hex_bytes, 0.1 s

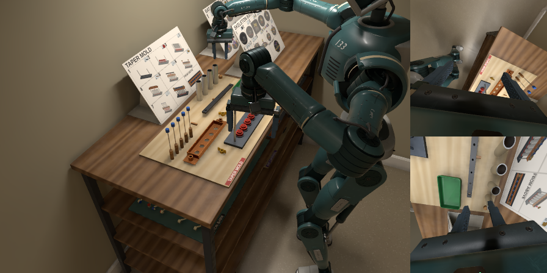R 33 702 1402, 0 100 -1, -99 1 12, 41. L 99 584 712, 0 100 0, -95 0 30, 110. Base. Camera 1742, -4 65 76, 100 5 0

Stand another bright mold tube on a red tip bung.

7688728777FB80A8179FE800800800800800800000800800800
